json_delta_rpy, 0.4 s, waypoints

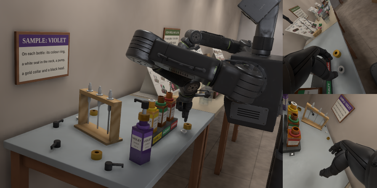R 461 -257 1031, 0 0 -100, 75 66 0, 63, tips 12 2 105, 17 77 105, 3 77 106, -10 78 102, -23 75 92. L 307 -75 874, 0 0 -100, -36 93 0, 39, tips 13 -14 105, 20 -65 105, 6 -65 105, -8 -34 55, -18 -33 50. Base. Camera -18 1077 1249, 41 -88 -24, -89 -44 9

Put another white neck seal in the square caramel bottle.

{"right": {"position": {"x": -0.2, "y": 0.3, "z": 0.0}, "index": {"index_x": -0.1, "index_y": -0.1, "index_z": -0.1}, "middle": {"middle_x": 0.0, "middle_y": 0.2, "middle_z": 0.0}, "ring": {"ring_x": 0.1, "ring_y": -0.7, "ring_z": 0.0}, "little": {"little_x": -0.8, "little_y": 2.8, "little_z": -1.2}}, "left": {"position": {"x": -0.9, "y": 0.2, "z": -50.6}, "rotation": {"roll": -0.1, "pitch": -0.1, "yaw": -0.5}, "thumb": {"thumb_x": 0.1, "thumb_y": 0.2, "thumb_z": 0.0}, "index": {"index_x": -0.7, "index_y": 0.7, "index_z": 0.0}, "middle": {"middle_x": 0.0, "middle_y": 0.2, "middle_z": 0.0}, "little": {"little_x": 0.2, "little_y": -0.1, "little_z": 0.0}}, "base": {"forward": 0.1, "left": 0.1, "turn_left": 0.0}}
